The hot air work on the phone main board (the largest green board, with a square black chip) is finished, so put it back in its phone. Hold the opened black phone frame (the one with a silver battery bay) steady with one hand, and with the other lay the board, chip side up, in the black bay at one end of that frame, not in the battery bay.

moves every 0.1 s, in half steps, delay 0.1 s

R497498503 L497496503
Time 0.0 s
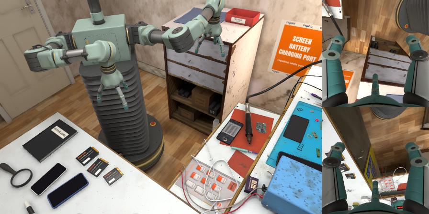C543 R435662445500600500599500511142t500418647i571541647m429541647e365608451 L555655529500600500401500489142t500582647i571459647m429459647e511611478

E491500
E468501
L498498501 E434502
L498498501 E399503
E372504
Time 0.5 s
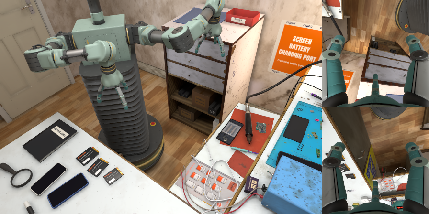C543 R435662445500600500599500511142t500418647i571541647m429541647e365608451 L555655529500600500401500489142t500582647i571459647m429459647e511611478

E358504
E359504
E374503
E404503
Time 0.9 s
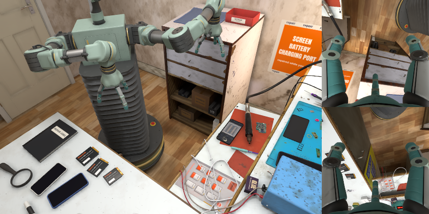C543 R435662445500600500599500511142t500418647i571541647m429541647e365608451 L555655529500600500401500489142t500582647i571459647m429459647e511611477

E441502
hold
hold
hold
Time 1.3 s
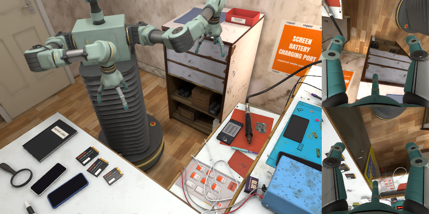C543 R435662445500600500599500511142t500418647i571541647m429541647e365608451 L555655529500600500401500489142t500582647i571459647m429459647e511611477

hold
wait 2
R485498496501506496500t500505500i496498500m504498500 L482480508507496504500t500495500i495503500m505503500
R471500491502512492500t500512500i490494500m510494500 L463460515515490508500t500488500i489506500m511506500
R453500484503520488500t500511500i490494500m510494500 L442436524526482511500t500488500i490506500m510506500
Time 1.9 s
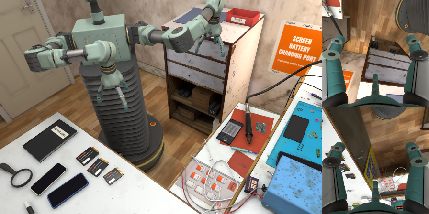C543 R435662445500600500599500511142t500419647i570540647m430540647e364609450 L554655529499600501401500488142t500581647i570460647m430460647e511611477

R443502481505524487500t500509499i491495499m509495499 L429424529532476512500t500491500i491505500m509505500
R436502477505528487500t500506500i491495500m509495500 L423420534538474514500t500494500i497502500m503502500
R438502478505528487500t500505500i490494500m510494500 L425422534540472514500t500497500i500500499m500500499
R438504478505528487500t500506500i490494500m510494500 L429426535540472514500t500500501i492505501m508505501
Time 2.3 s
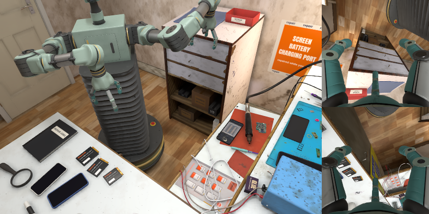C543 R426662441508600502600492497116t500433647i557533647m443533647e352613448 L543643534491598518403496475119t500567647i558466647m442466647e505608475

R439504480506528485500t500507500i490494500m510494500 L431428534540472514500t500502500i498501500m502501500
R437504480506530485500t500508500i490494500m510494500 L430426532540472514500t500498500i494503501m506503501
R437502480506530485500t500508500i490494500m510494500 L429426529540472514500t500487500i485509500m515509500e478502488
R436502477506528485500t500508500i490494500m510494500 L428424525539472516500t500498500i498501500m502501500e480502489
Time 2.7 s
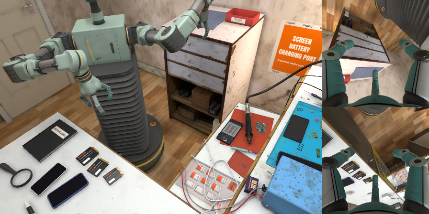C543 R417663438516599503597485481095t500440647i546527647m454527647e338618448 L532632540480591536408496460113t500567647i554469647m446469647e501608472

R438502478506528485500t500508500i490494500m510494500 L429424521539472516500t500502499i506497499m494497499e482504489
R437504480506528485500t500509500i489494500m511494500 L431424513537470516500e485502492
R439506480505528487500t500511500i489494500m511494500 L428424506535468515500
R437508480505528487500t500512500i489494500m511494500 L426426498533466515500
